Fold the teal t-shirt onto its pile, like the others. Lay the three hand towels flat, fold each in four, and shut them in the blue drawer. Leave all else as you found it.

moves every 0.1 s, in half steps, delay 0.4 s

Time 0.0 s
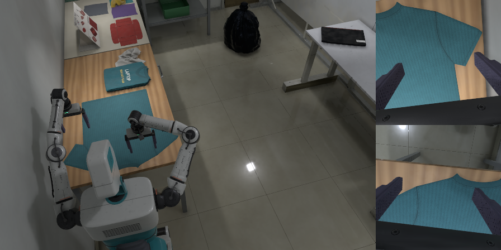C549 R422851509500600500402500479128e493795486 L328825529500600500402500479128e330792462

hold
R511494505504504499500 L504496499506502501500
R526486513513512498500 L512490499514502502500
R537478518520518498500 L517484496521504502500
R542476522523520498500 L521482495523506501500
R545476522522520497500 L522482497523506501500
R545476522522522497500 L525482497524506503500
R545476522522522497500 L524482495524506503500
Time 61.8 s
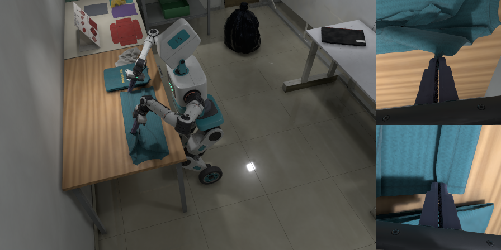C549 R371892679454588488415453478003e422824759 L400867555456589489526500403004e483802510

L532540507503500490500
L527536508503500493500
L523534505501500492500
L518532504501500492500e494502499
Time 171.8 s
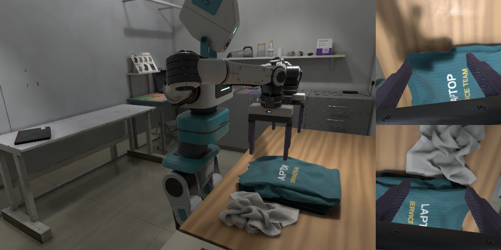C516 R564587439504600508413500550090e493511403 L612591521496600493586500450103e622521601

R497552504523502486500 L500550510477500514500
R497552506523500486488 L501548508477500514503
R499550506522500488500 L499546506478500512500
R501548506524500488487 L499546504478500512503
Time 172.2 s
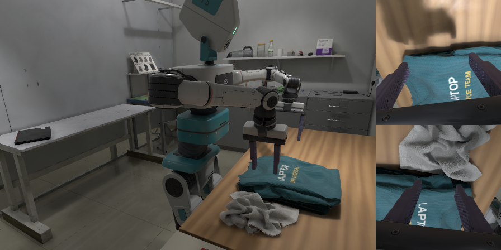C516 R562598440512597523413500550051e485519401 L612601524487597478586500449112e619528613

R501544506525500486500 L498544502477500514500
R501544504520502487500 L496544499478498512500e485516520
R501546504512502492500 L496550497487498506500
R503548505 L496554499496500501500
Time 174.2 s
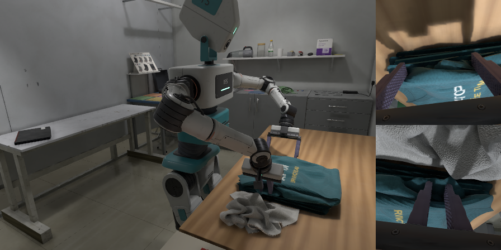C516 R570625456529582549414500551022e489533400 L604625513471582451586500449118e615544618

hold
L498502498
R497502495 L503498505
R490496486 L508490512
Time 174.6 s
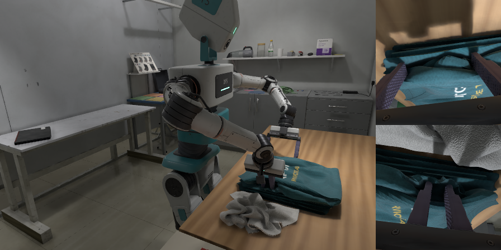C516 R574624461529582549414500550022e495532400 L602625510471582451586500449118e617544614

R484486475 L513480520
R479476466 L514472525
R479468466 L512468522
R483466469500498500513 L511468518502500500496
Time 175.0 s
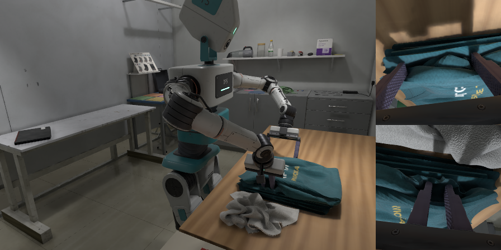C516 R573624461529582550414500550022e495532400 L602625510471582451586500450118e617544614

R484466473491498507500 L510468514509500495500
R486466473482500511526 L507468509518500489492
R486464473478500512500e508464503 L507466507522500488494
R486460473475500514516 L507464507524500488500e520462467
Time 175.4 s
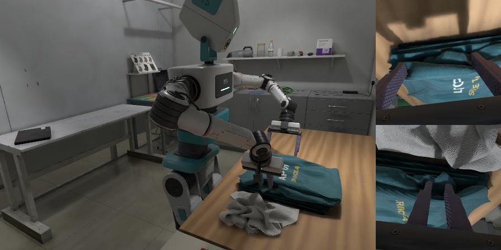C516 R569617453529582550413500550022e484531400 L605618515471582451586500450118e615541620

R486454475475500514500 L509460508525500486500e521456461
R486450477477500514512 L509456506523500486496
R488448478477500514500 L509456506523500486500
R489442478477500514513 L509452506525500486491
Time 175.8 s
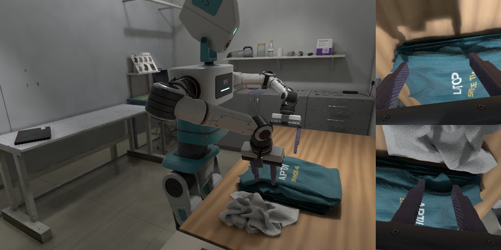C516 R566611448522590538413500550058e484526400 L606611517478590462587500450110e617537617

R491438480477500514500 L509448506524500488500
R491434482477500514513 L510444504522500488497
R491430482477500514500 L510440504522500488500
R492432485480500513500 L510442504522500488500
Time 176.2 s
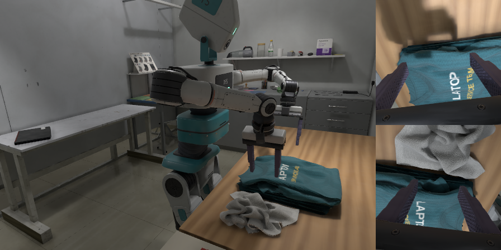C516 R563599443512597521414500550083e486517401 L608601518488597479587500450104e620528609

R495458491487500508500 L506464501513500492500
hold
hold
hold
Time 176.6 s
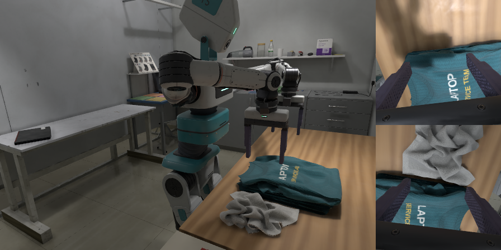C516 R561584439502600504414500551099e492508404 L610588519498600496587500450100e622519598

hold
hold
hold
L500502500
hold
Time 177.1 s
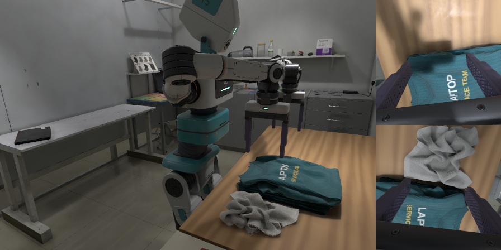C516 R561581438500600500414500551099e494504405 L611586519500600500587500450100e623516594

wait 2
R500500500500484500503
R498498500500470500505
R498496500500466500500
R498494500500466500507
R498494500500466500500
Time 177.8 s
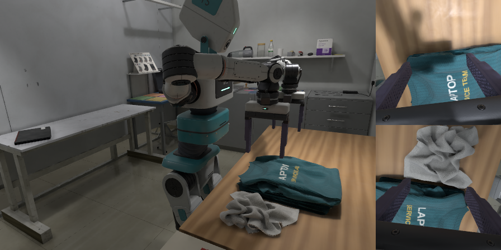C516 R561581438500600500414500550099e494504405 L611586519500600500587500450100e623516594

R498496502500466500503
R498496502500466500500
R498494500500466500500
R498494500500466500500
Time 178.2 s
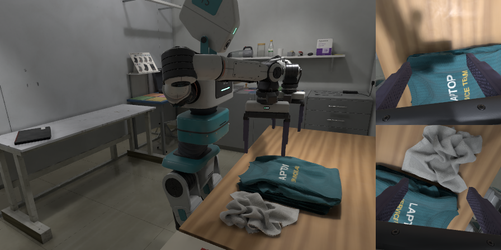C516 R560580438500600500404500528106e493505405 L611586519500600500587500450100e623516594

R498494500500466500504
R498494500500466500500
R496496499500466500503e496494501
R496496499500466500500
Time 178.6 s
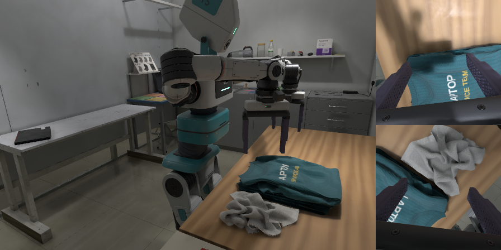C516 R560579438500600500400500502109e493506405 L611586519500600500587500450100e623516594

R498494500500466500500
R498494500500466500500
R498494498500468500504
R496494497500468500500
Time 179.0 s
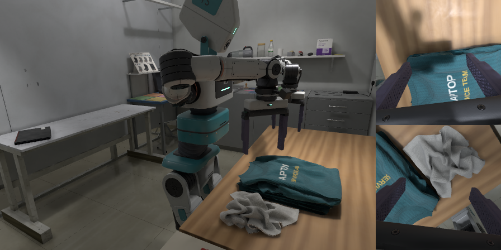C516 R559578438500600500403500476116e492506404 L611586519500600500587500450100e623516594

R498494500500466500503
R498494500500466500500
R496494499500466500500
R496494499500466500500
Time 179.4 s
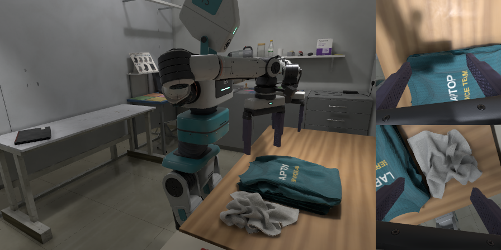C516 R559576438500600500412500452120e492506404 L611586519500600500587500450100e623516594

R498494500500466500504
R498492500500466500500
R498492500500466500500
R496494499500466502500
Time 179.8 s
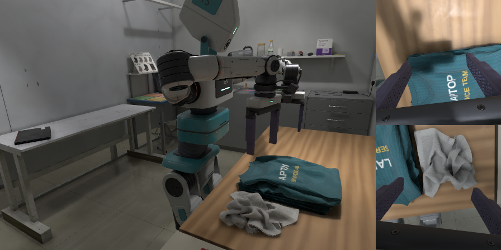C516 R558575438500600500428500431123e491507404 L611586519500600500587500450100e623516594

R496494497500464502500e500494502
R496492497500464502500
R496492499500464502500
R496494499500462502500
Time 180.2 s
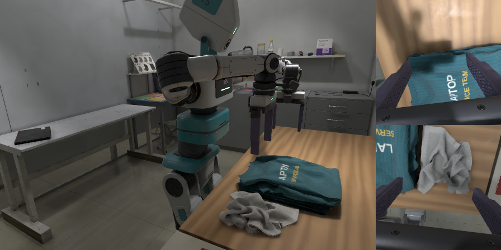C516 R558573438500600500449500414127e491508404 L611586519500600500587500450100e623516594

R496494497500462502500
R496492497500464502500
R496492497500464502500
R496492497500464502500
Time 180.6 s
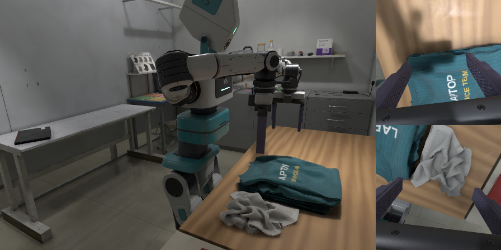C516 R557572437499600500474499403127e491507404 L611586519500600500587500450100e623516594

R496492497500464502500
R496492497500464502500
R496492497500462502500e498494502
R496492497500462502500
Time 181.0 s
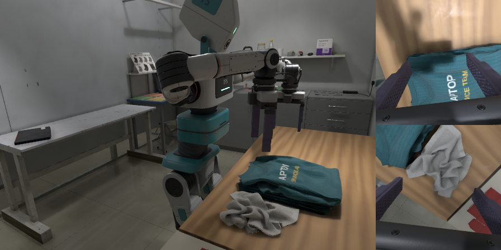C516 R556570437498600499503499400127e491508404 L611586519500600500587500450100e623516594

R496490497498464502500
R496492497500464502500
R496492497500464502500
R496492497500464502500
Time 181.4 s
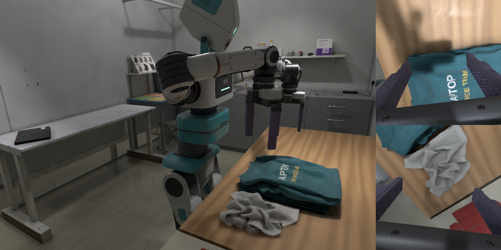C516 R555568436497600498534499406127e491508404 L611586519500600500587500450100e623516594

R494492497500462502500
R494490497500462502500
R496490497500464502500
R496490497500464502500
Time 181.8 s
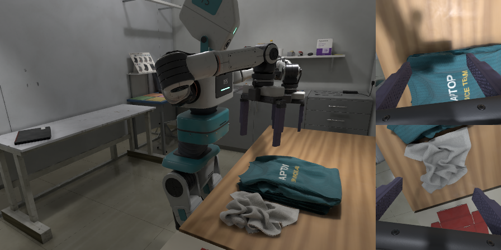C516 R554566436496600496556499417127e491508404 L611586519500600500587500450100e623516594

R497492495500466502500
R498496498500480500500e496496501
R500498500500494500500
hold
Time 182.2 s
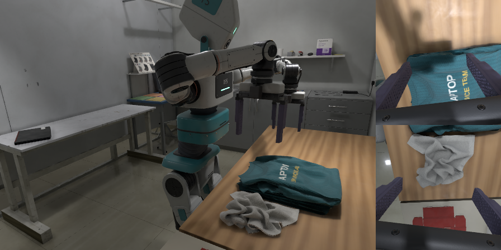C516 R553564435496600495577500437127e490508403 L611586519500600500587500450100e623516594

hold
R478494464495502503500
R455488428488504508500
R447486414488506510500
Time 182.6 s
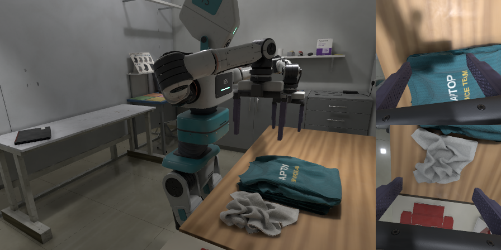C516 R553563435497600494587500450127e490508404 L611586519500600500587500450100e623516594

R449484416488506510500
R449484416486506510500e459512501
R449484414486506510500e459502505
R449484414486506510500e458490509
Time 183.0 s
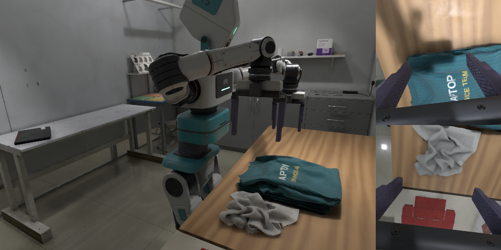C516 R548562427494599490586500449127e485510403 L611586519500600499587500450100e623516594

R449482416486506510500e457480513
R449482416486506510500e461478516
R449484416486506510500e465484514
R449484416486506510500e469488513
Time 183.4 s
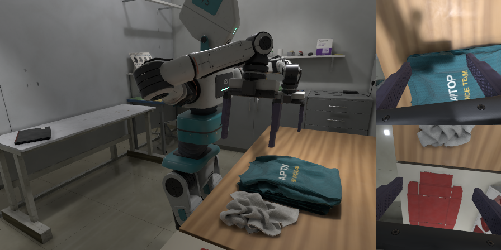C516 R537559409486597482584502445127e476513403 L611586519500600499587500450100e623516594

R449482414486506510500e472490511
R449482414486506510500e478494509
R449482416484506510500e483496507
R451482415484506510500
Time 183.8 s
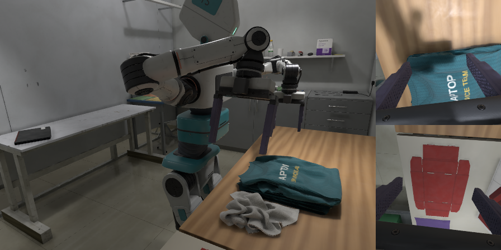C516 R526555390479594475581502441127e467509406 L611586519500600499587500450100e623516594

R452482413486506510500
R449482414486506510500
R447482418486506510500
R447480418486506510500e501524492
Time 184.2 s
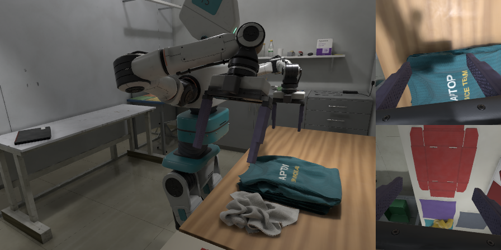C516 R515551372471590467578502438127e462508408 L611586519500600499587500450100e623516594

R449480416486506512500e506528491
R449482414484506511500e510520491
R452482421486504510500e509514493
R470488450491502507500e507510495
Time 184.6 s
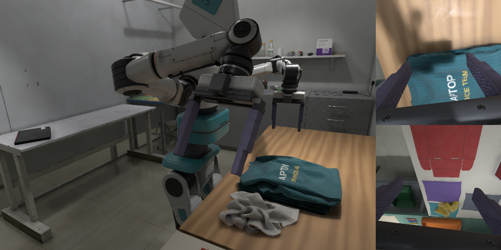C516 R502547352463584460575501433127e461512407 L611586519500600499587500450100e623516594

hold
hold
hold
hold
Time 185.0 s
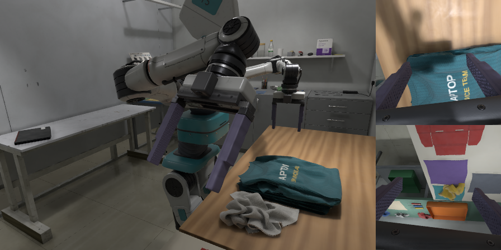C516 R493544336456578455572501431127e463514406 L611586519500600500587500450100e623516594

hold
R522514526503498494500
R542528554508496491500
R546534564512494490500
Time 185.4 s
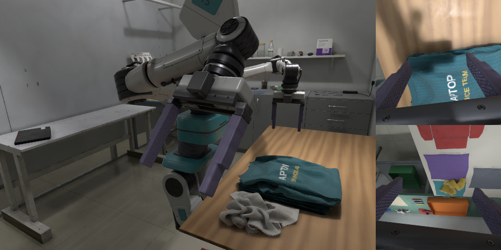C516 R492543334455576454572501430127e463515406 L611586519500600500587500450100e623516594

R546534564512494490500e496500501
R548534565512496490500e495492503
R550532565512496490500
R548534567514496490500
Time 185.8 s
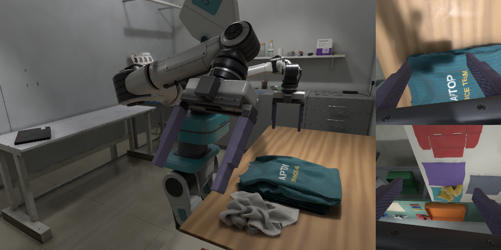C516 R497547341459580456573500432127e463517406 L611586519500600500587500450100e623516594

R546534566514494490500
R546532566512494490500
R547532569512496490500
R547530571512496490500
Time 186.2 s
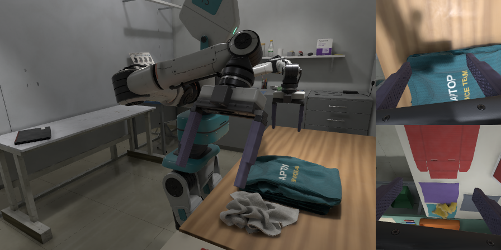C516 R508555356467586461576500435127e462516406 L611586519500600500587500450100e623516594

R547530571512494490500
R545530570514494490500
R545530570514496490500
R545530570512496490500
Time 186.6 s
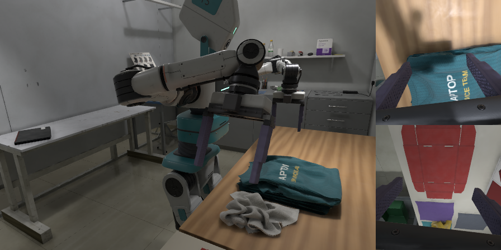C516 R518562371474591467578500438127e463517406 L611586519500600500587500450100e623516594

R545530572512496492500
R545528572511496494500
R545526572512496492500e527480498
R544526574512496492500e529480499
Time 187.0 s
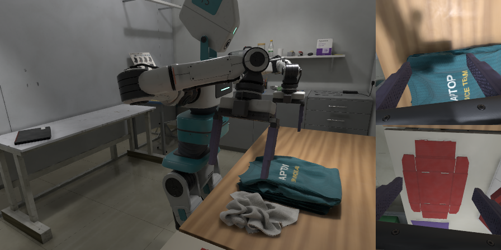C516 R528568386482595475581500441127e465516405 L611586519500600500587500450100e623516594

R544526574512496492500e533480499
R544526574512496492500
R544526574511496494500
R544526576509496493500
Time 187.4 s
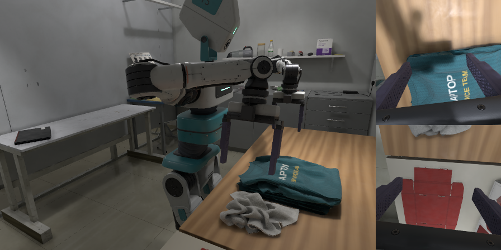C516 R539575405488598482582500443127e473511404 L611586519500600500587500450100e623516594

R546526577510496491500
R546524577512494492500e550482504
R544524576512494492500
R544524576512496492500
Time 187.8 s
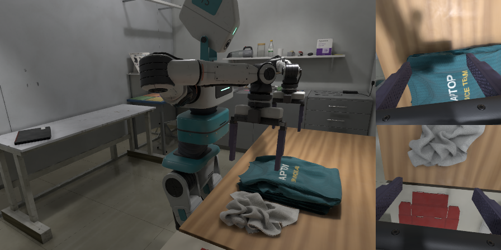C516 R547580419492599488584500445127e480508404 L611586519500600500587500450100e623516594

R541522572511496494500
R527512545507498495500
hold
R500500500
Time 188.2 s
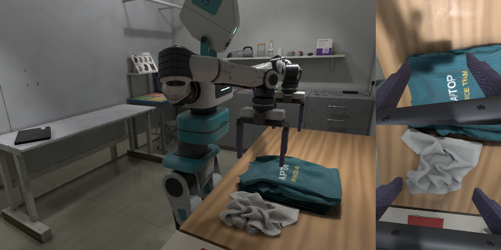C516 R557586436498600496586500449127e491504405 L611586519500600500587500450100e623516594

hold
hold
hold
R504492499498492500500 L510488516500486498503
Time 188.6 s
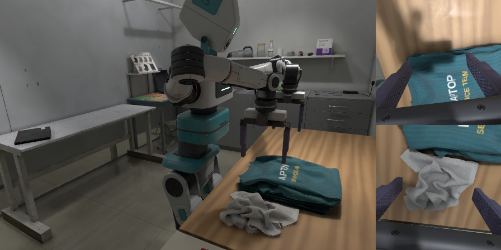C516 R561588444500600499586500449127e499504406 L611586519500600500587500450100e623516594

R510486500494486499500 L519474532498470498505
R512482500492484499500 L524468538496464497500e486482548
R512482500492484499500 L524470538497462495508
R512482498494484499500 L522470536497462495500
R512482498494484499500e511482510 L521472534497464495503
